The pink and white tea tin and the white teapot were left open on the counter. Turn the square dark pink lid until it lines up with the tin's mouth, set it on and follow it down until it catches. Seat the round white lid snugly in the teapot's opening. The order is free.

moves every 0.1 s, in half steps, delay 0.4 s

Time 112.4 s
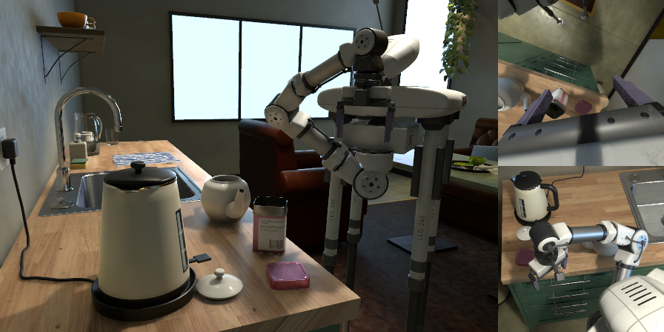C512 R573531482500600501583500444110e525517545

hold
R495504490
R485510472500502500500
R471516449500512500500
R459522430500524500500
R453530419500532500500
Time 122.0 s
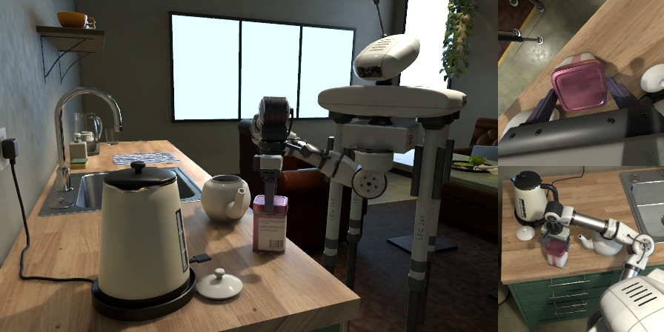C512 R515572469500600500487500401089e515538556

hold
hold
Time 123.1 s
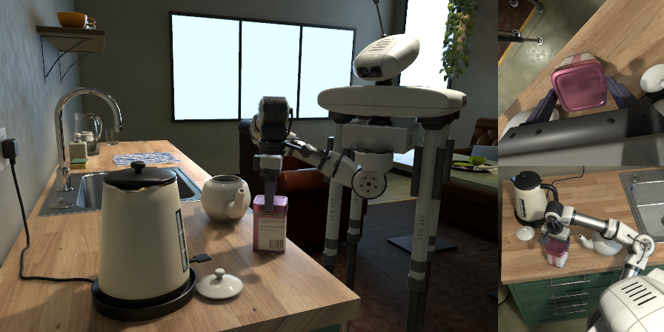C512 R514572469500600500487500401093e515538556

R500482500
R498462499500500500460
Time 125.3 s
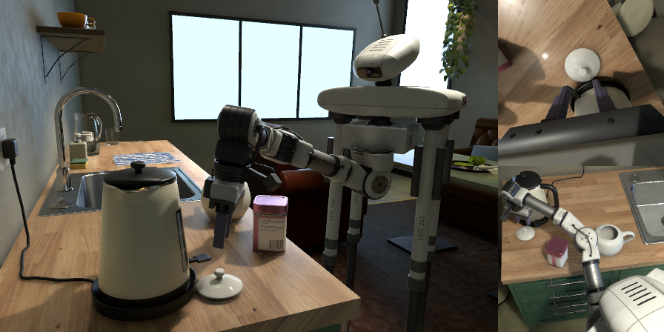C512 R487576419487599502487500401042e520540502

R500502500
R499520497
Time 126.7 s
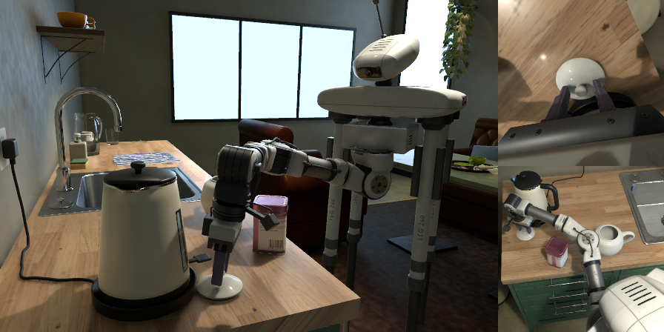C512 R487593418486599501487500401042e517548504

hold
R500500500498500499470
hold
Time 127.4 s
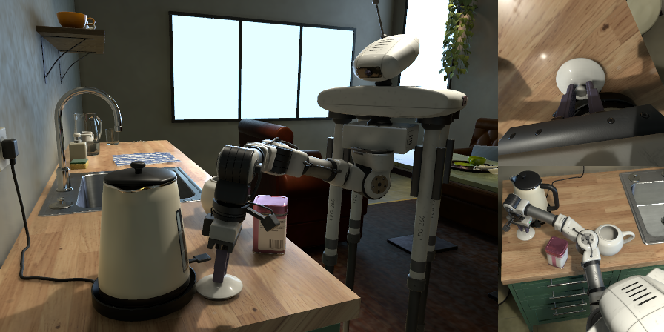C512 R487593417486599502487500401020e517548503

hold
R508500495
R516498489
R523498486
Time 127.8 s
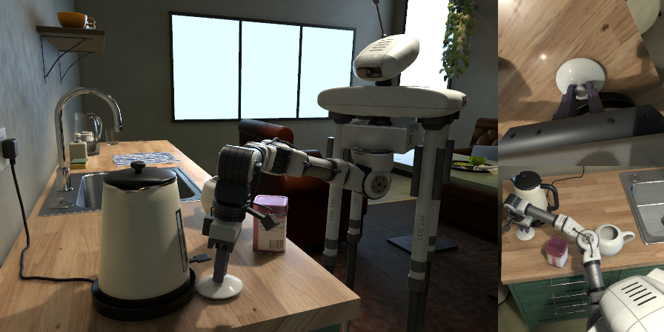C512 R487593417486599502487500401020e517548503

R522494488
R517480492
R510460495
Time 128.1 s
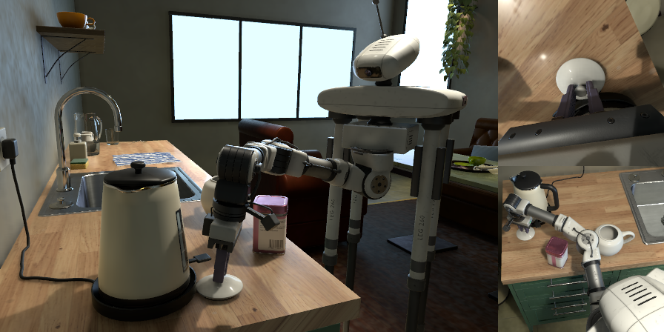C512 R488593417486599502487500401020e517547503

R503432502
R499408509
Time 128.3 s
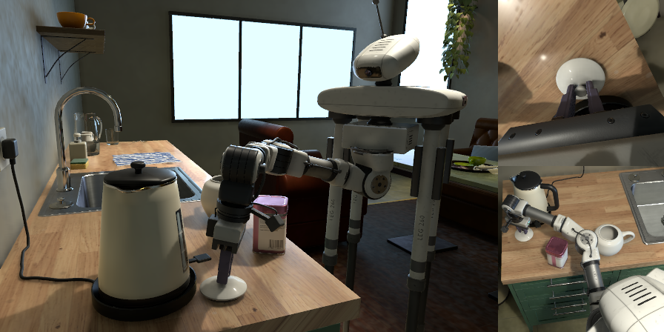C512 R489593416486599502487500401020e517547502

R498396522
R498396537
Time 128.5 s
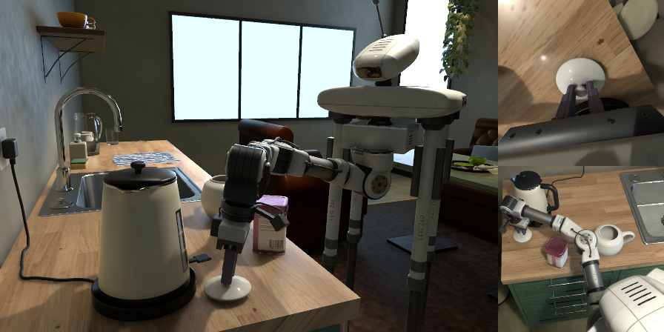C512 R491590415486599502487500401021e518545501

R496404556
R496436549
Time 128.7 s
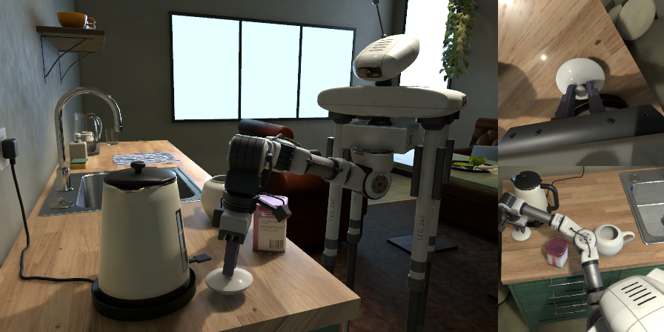C512 R492585415486599501487500401022e519544501

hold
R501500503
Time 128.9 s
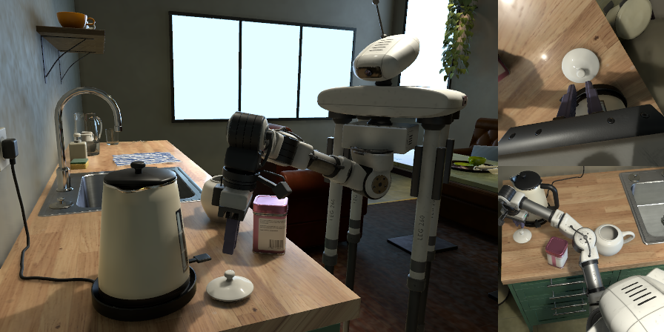C512 R491574417486599501487499401011e521539501

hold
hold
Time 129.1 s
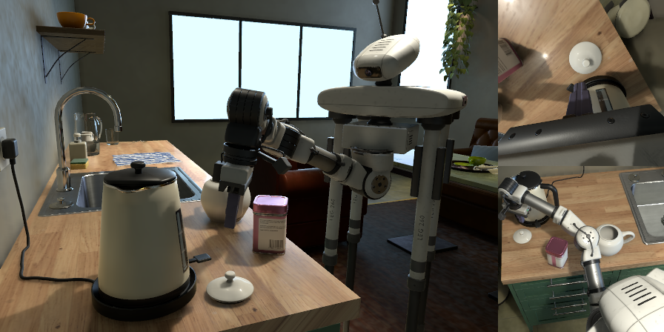C512 R491564422486599501487500401000e522534504

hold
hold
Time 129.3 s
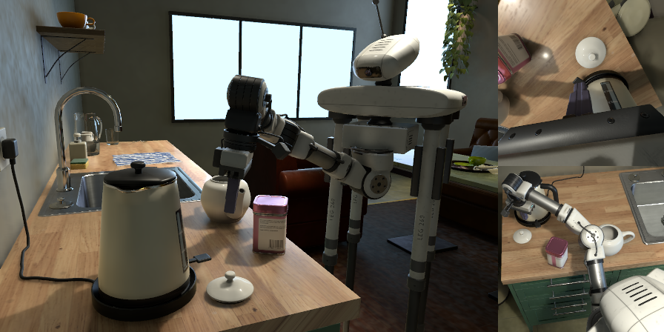C512 R491561425486599501487499401000e521532507

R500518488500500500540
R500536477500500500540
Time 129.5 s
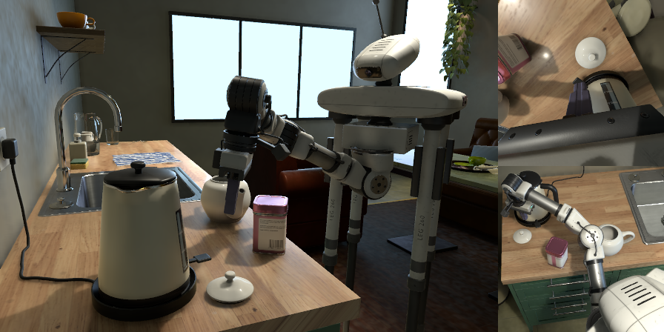C512 R491561425486599501487500401000e521532507

R502560466500500500540
R504574460500500500540
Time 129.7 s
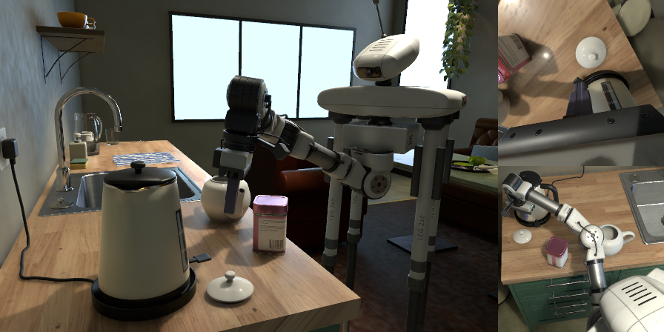C512 R491561425486599501487500401000e521532507

R502586466500500500535
R501586472
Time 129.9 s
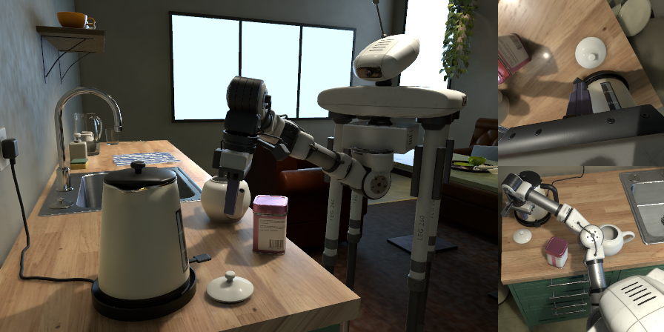C512 R491563424486599501487500401000e521534505

R501580484
R501570491
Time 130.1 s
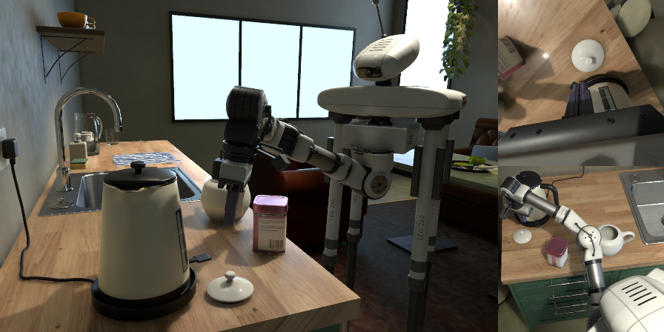C512 R491568421486599502487500401008e521535504

R501552498
R500534500
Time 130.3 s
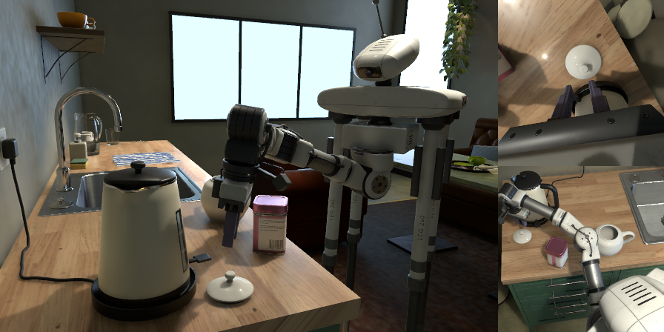C512 R491576417486599502487500401036e520540502

R500518500
hold
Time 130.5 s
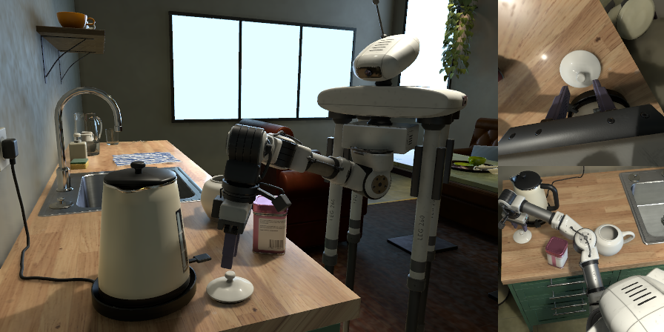C512 R492586415486599502487500401043e518545501

hold
R500498500500498500460
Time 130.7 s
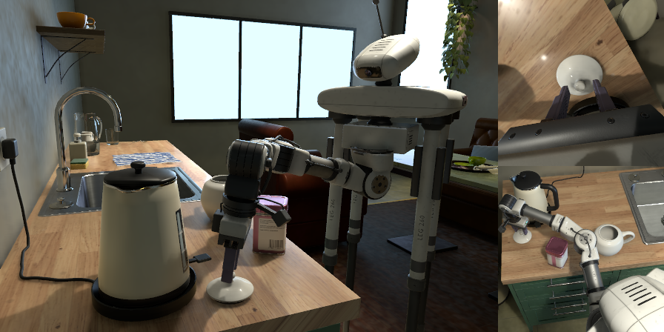C512 R492591415486599502487500401043e518546502

R500498500500498500460
R500500500500500500460
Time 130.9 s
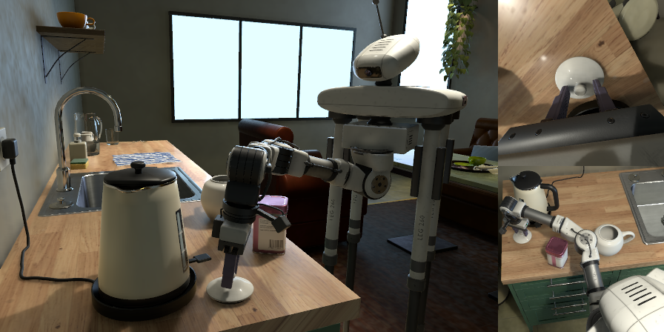C512 R491593415486599502487500401043e517547502

R500500500
R500500500500500500460
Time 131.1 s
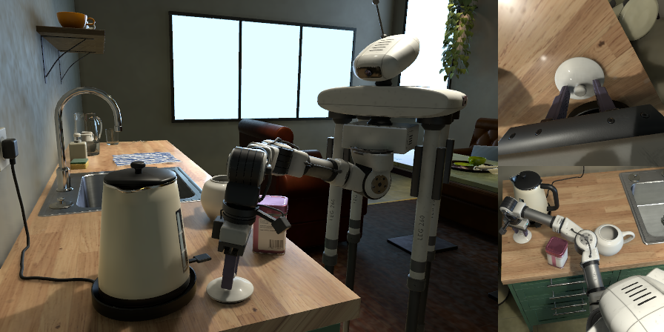C512 R491593415486599502487500401043e517547502

hold
hold
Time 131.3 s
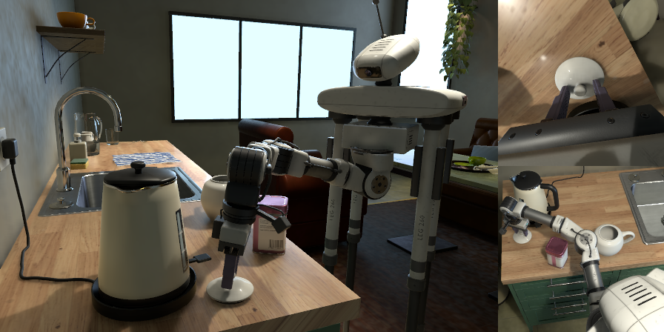C512 R491593415486599501488500401043e517547502

hold
hold
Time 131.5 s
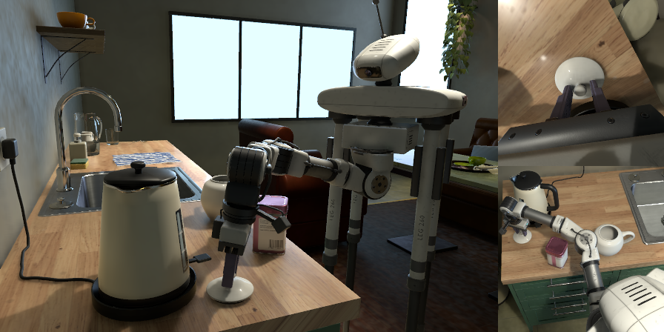C512 R491593415486599502487500401025e517547502

hold
R500480500
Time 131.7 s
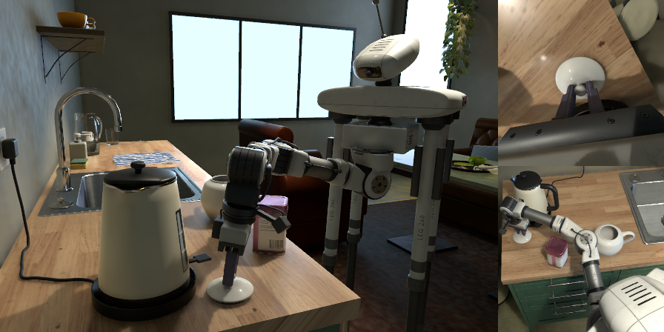C512 R491593415486599501488500401020e517547502

R499458502
R500426504
R500408512
R500394523
R497396538
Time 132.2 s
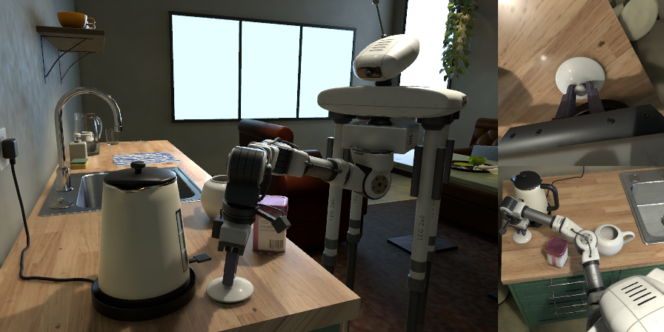C512 R491591415486599501488500401020e518546502

R495404558
R494416574
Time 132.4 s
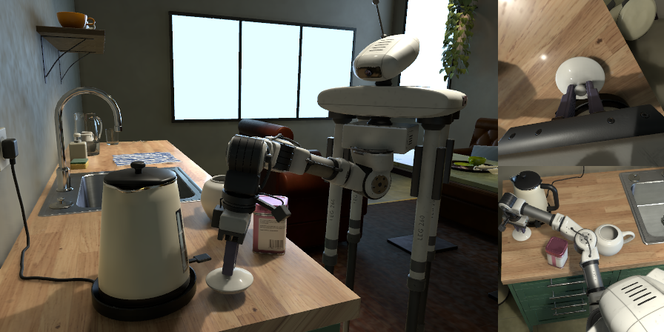C512 R491585415486599501488500401020e519544501

R492434589
R493450599
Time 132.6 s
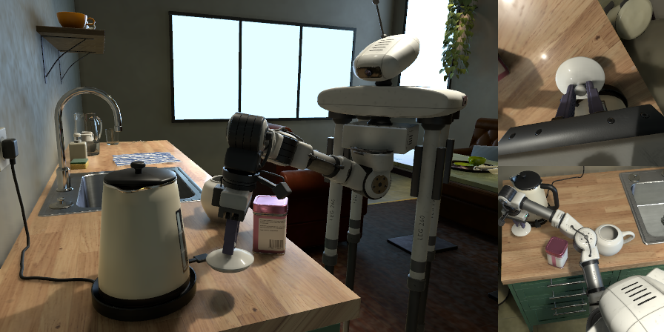C512 R491575417486599501488500401020e520539502

R493466606
R493478611
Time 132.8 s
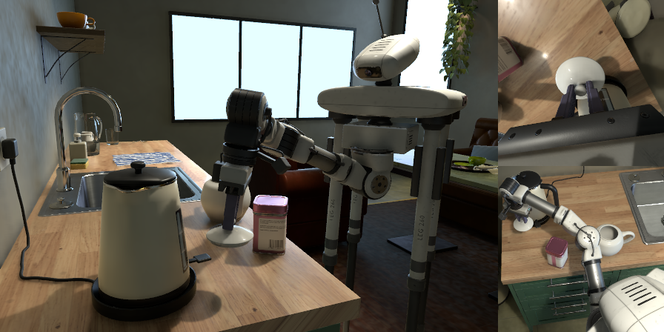C512 R491565422486599501488500401020e521534505

R491488612
R490494614
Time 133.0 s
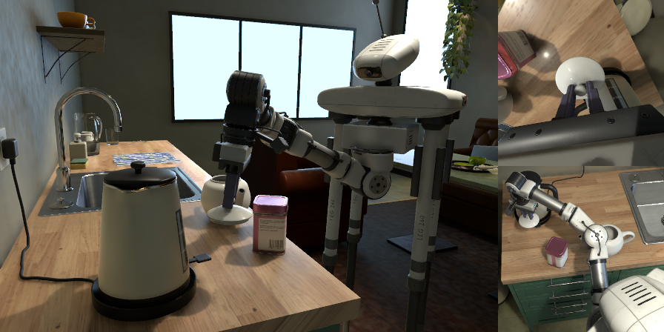C512 R490557431486599501488499401020e520530513

R490496614
R492494615
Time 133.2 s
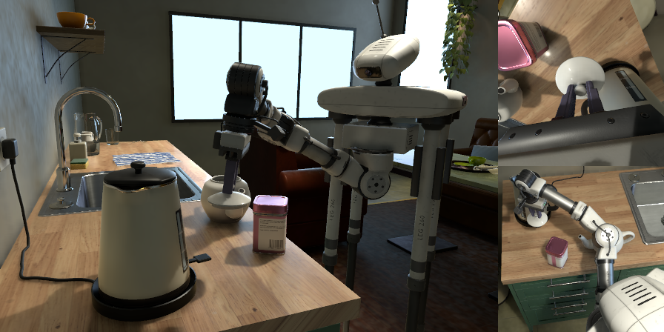C512 R490554442486599501488499401020e519528523

R493494613e508518597
R493494613e507528591
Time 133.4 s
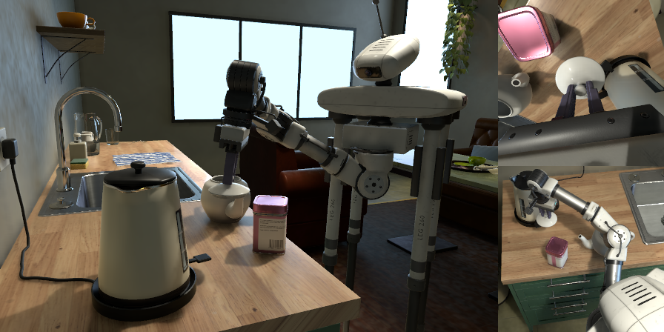C512 R489552453486599501488500401020e518527534

R490496614e507536587
R490496614
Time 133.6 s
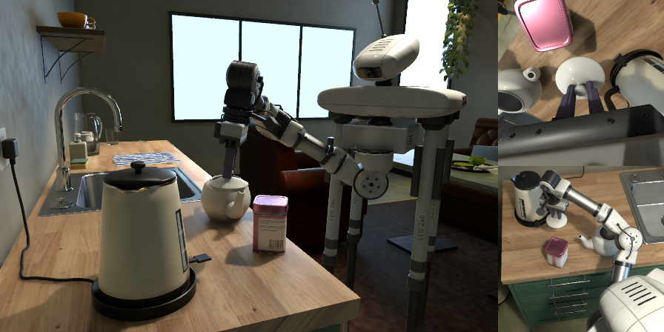C512 R488552465486599501488500401020e519527545

R490496614e533512587
R491494612e542504585
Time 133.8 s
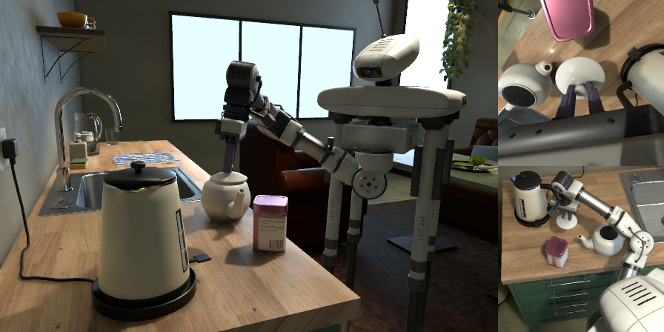C512 R487551476486599501488500401020e520528556

R492494608e542504576
R494494597e543502567
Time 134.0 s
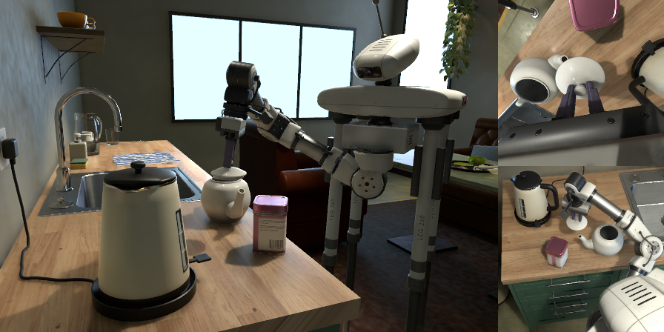C512 R486550488486599501488500401020e521532565

R496498575e535502550
R498496548
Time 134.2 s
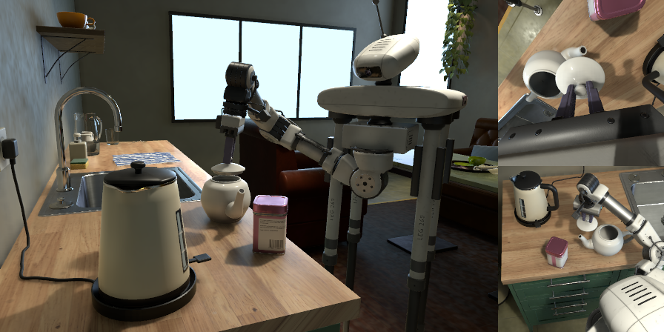C512 R485550502486599501488500401020e526534578

R498498522
hold
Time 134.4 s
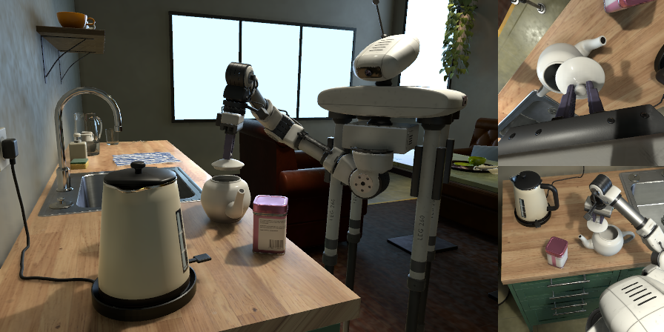C512 R485549511486599501488500401020e528534582

hold
R500500500
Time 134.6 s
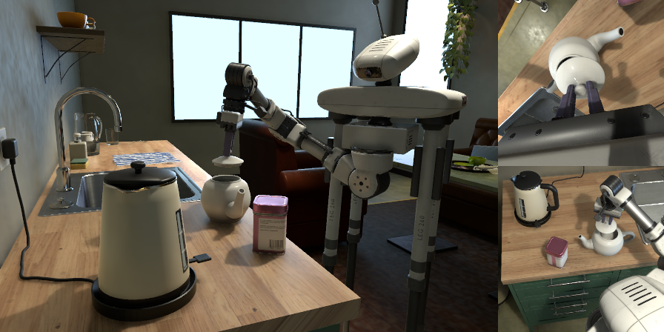C512 R484549520486599501488500401020e533535589

R500502500
R494516501e507496507
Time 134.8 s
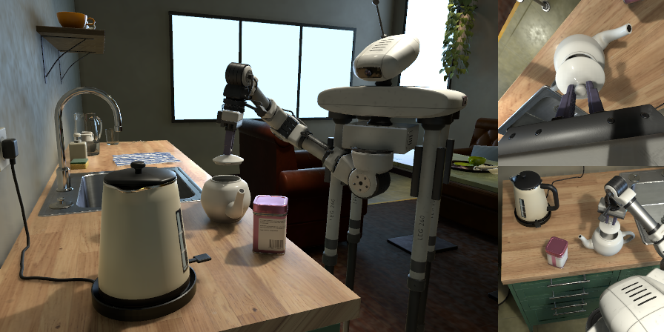C512 R484549522487599502488500401020e533535589

R490534501e508500510
R490544501e510502514
R496546500e508508514
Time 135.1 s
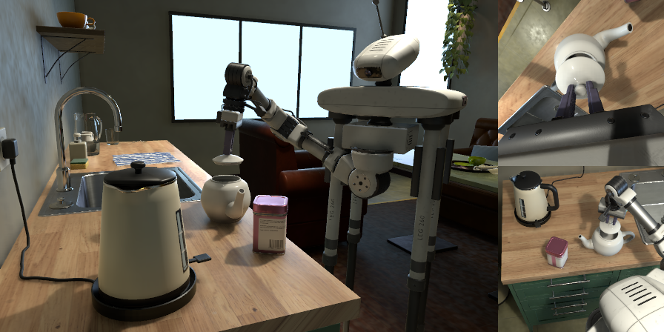C512 R484549522487599502488500401020e533535589

R500538500
R500530500
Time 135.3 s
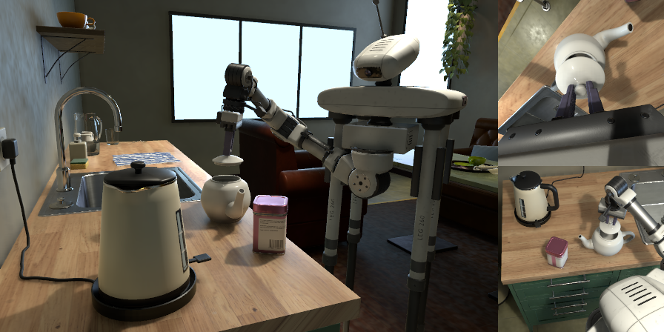C512 R484550522487599502488500401020e534534589

R500526500
R500524500
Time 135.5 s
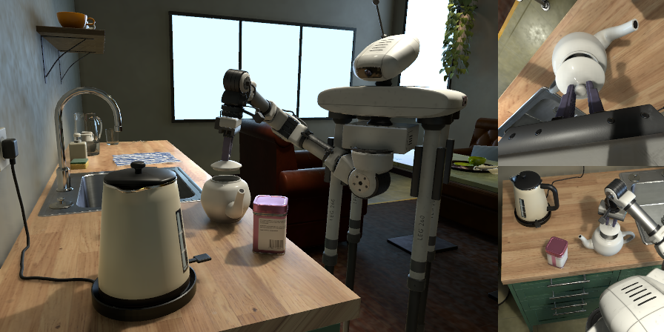C512 R482555522487599502488500401020e535535591

R501522498
R500520500
